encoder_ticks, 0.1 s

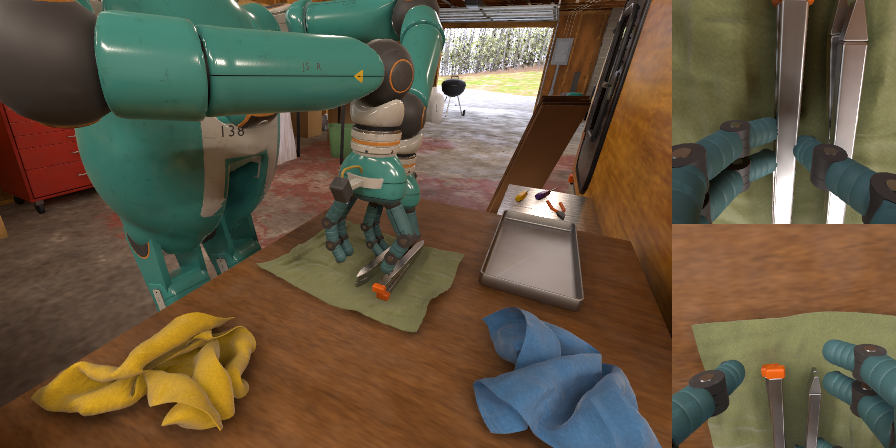R joints 77 44 -66 95 80 -91 -115, 463 -111 892, -1 0 -100, -100 -1 1, 50, tips 0 -34 146, 12 33 147, -12 33 147. L joints 102 32 -108 92 -82 57 73, 436 37 829, 0 0 -100, 100 -6 0, 8, tips 0 14 145, 12 -11 147, -12 -11 146. Torso joints 483. Base. Camera 655 -511 1138, -47 78 -41, 85 53 3
2923,2547,1302,3134,2959,1018,743,50,0,-34,146,12,33,147,-12,33,147,3206,2416,823,3096,1112,2693,2875,8,0,14,145,12,-11,147,-12,-11,146,483,0,0,2048

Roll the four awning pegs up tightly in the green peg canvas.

2923,2548,1302,3134,2959,1018,743,57,0,-39,146,12,38,147,-12,38,147,3206,2416,823,3095,1112,2693,2875,0,0,-3,138,12,2,142,-12,2,141,483,0,0,2048
